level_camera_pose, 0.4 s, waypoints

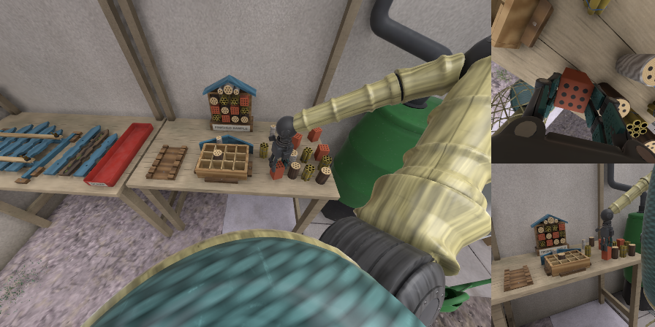R 162 625 523, 0 100 0, 95 0 30, 52. Head -26 49. Camera 736, 0 76 65, 100 0 0
R540656381500600500595500530052 E500500

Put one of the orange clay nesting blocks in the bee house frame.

R525640382501600500597499523043
